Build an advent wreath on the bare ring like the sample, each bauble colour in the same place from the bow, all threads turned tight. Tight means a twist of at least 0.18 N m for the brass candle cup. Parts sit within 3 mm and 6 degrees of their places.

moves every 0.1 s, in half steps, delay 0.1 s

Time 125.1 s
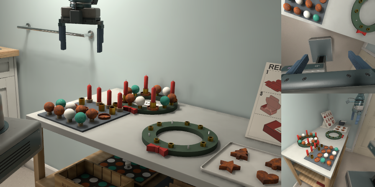C516 R452542511499600499597500476110e401447449

hold
B502500495
B508500483
B516499464
B524499447
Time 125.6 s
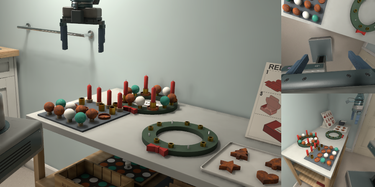C516 R456541511499600499596500472110e403447451

R503502502 B530498435
R503500499 B533498430
B533498428
B531498433
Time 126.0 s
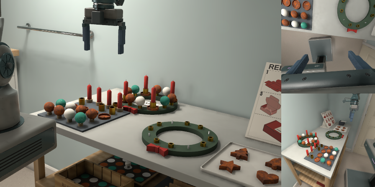C516 R475542509499600499589500454110e410447461

B527498441
B521499454
B514499472
B506500489
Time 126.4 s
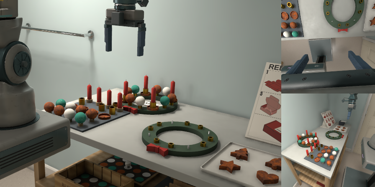C516 R487542506499600499582501442110e417447467

R497500501
hold
hold
hold
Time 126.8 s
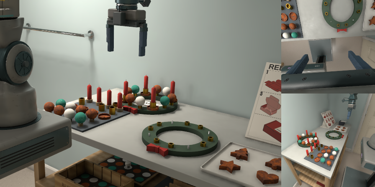C516 R487542506499600500582500442110e417447467

hold
R496500502
R480502518500496500500
R460502539500492500500
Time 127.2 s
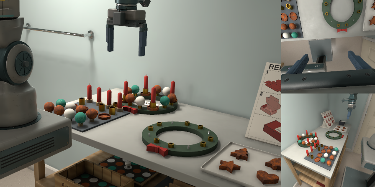C516 R486542507499600499582500443110e417447467

R438502561500488500500
R422504575500486500500
R416506582500484500500
R415506584503484499500
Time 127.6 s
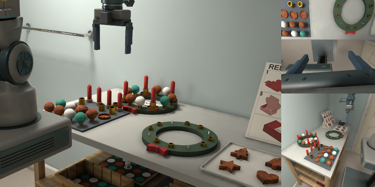C516 R471543521500600499587500451110e415447465

R415504584503484499500
R413504583502484501500
R413504583500484500500
R415506584500484500500
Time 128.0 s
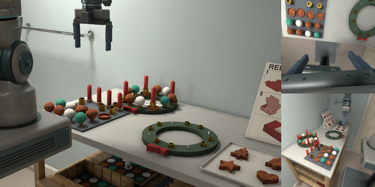C516 R454544538500600499592499461110e414447469

R419504580502484501500
R426504572502486501500
R443502557502488501500
R458504538
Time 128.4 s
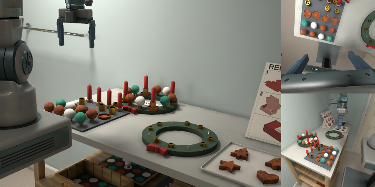C516 R439545553501600500596499470110e414448477

R479502520502496501500
hold
hold
hold
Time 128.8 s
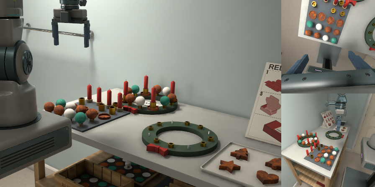C516 R436545555500600500596500472110e413448479

R500502500
R500510500e499512502
R500524500e499526502
R500536500e500538500
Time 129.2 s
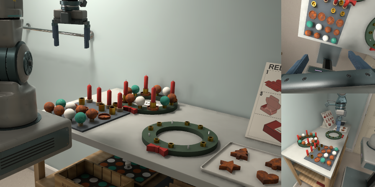C516 R436547555500600500596500472110e413450479

R501546498e501542503
R501552498e501544505
R500552500e501544505
R502546501e501544503
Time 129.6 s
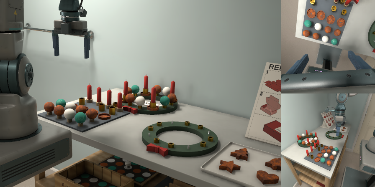C516 R436558555500600500596500472110e413459480

R500542500e500544500
R500540500500500500500e498544499
R500540500e500544500
R500542500e500544500
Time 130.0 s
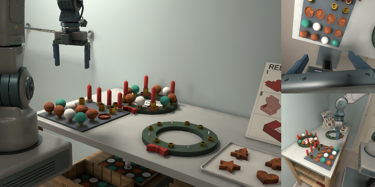C516 R436566555500600500596500472110e413468480

R501544498e500544500
R500544500e500544500
R500544500e502544501
R500542500e500544500
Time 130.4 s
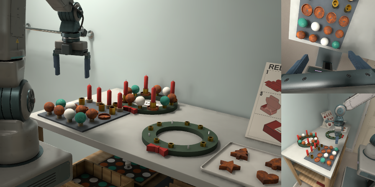C516 R436575555500600500596500472110e413477480

R500542500e500544500
R500542500e500544500
R501542498e500544500
R500536500e500544496
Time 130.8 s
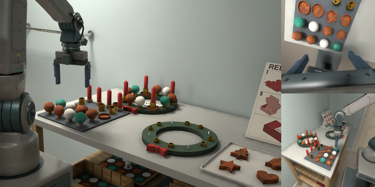C516 R436584555500600500596500472110e413486479

R500524500e501536494
hold
hold
hold
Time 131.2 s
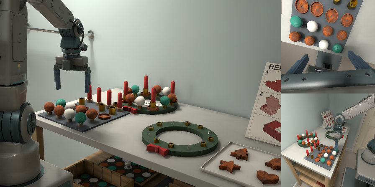C516 R436587555500600500596500472110e413490478

hold
hold
R517490510500498500460
R538482523500494500460
R565486539500490500462
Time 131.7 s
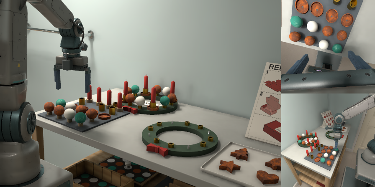C516 R438586557500600500596500473083e414491481

R581500548498486499500
R584528550498484499500
R574556544500482500500
R558582535501482498500
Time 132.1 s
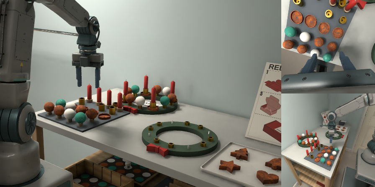C516 R454588566500600499598500483060e418494496

R544596528501484498500
R531598519500484500500e520532568
R522590513500486500500
R514570508
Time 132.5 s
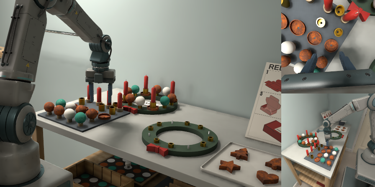C516 R462607571500600499600500494060e423501511

R507550504
R502526501
hold
hold
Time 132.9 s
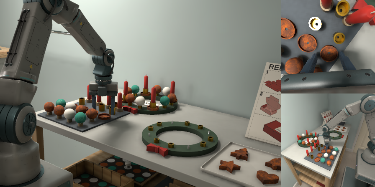C516 R463616572500600499600500496060e424503515

hold
hold
R504508500
R506516501503500499500
R506518501
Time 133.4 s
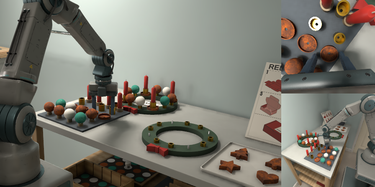C516 R464617572500600500600500496060e425504515

R502512501
R500506500
hold
hold
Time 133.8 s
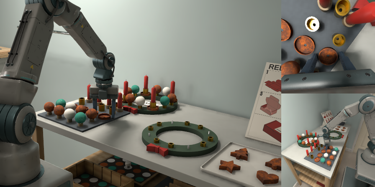C516 R464619572500600501600500496060e425504516

R500500500500500500495
hold
hold
R500500500500500500495
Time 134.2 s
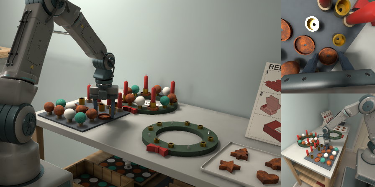C516 R464619572500600501600500496055e425504516

hold
R500500500500500500495
hold
hold
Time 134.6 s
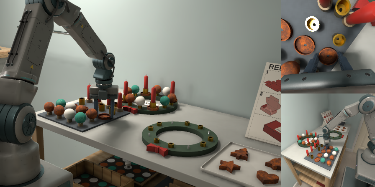C516 R464619572500600501600500496051e425504516

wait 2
R500488500
R505476499
R532466486500498500500
R563462473500496500500
R590466463500496500500
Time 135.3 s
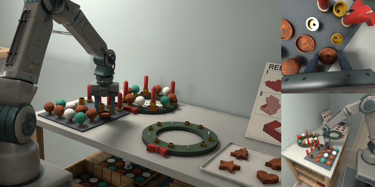C516 R468614571500600501600500497051e427502512

R600472458498496499500
R607482454497494501500
R608484453
R609488454500494500500
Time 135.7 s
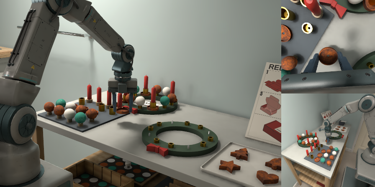C516 R489609562500600500600500501051e436504510

R607490454
R607496454498494499500
R608498453498494499500
R609500454e558530504
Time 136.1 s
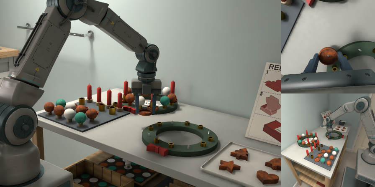C516 R511608553499600500600501505051e448508510

R609498454501496498500e561534504
R608500455501494498500
R608500453500494500500
R608500453500496500500
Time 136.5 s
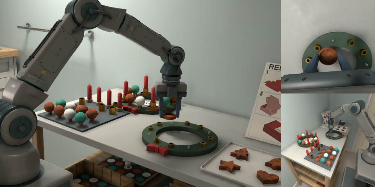C516 R533607544500600500600500509051e461516510

R607500454498496499500
R600500458499494497500
R590502463
R566512472500496500500
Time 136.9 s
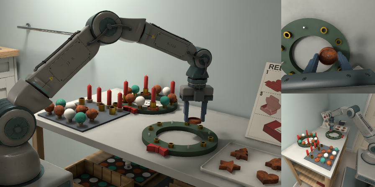C516 R555608535500600499599500512051e476527507

R541520483500498500500
R517516494
hold
hold
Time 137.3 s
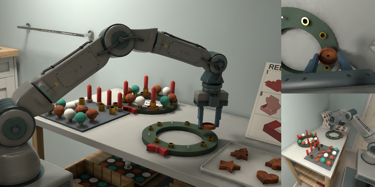C516 R562611531500600500599500513051e480532506

hold
R500500500
R503504499
R504508500
R504512500
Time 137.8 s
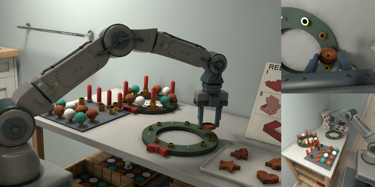C516 R562611532500600500599500513051e481533506

R504512500
R504512500
R502510501
R500508500
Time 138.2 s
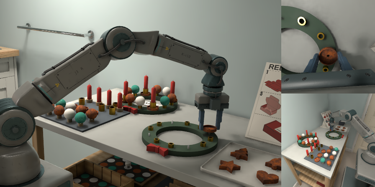C516 R563614532500600500599500513051e481534506

R498508499
R500510500
R500510500
R500510500
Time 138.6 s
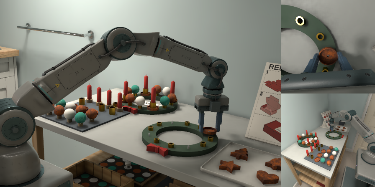C516 R563615532500600500599500513051e482535506

R500510500
R500508500
hold
hold
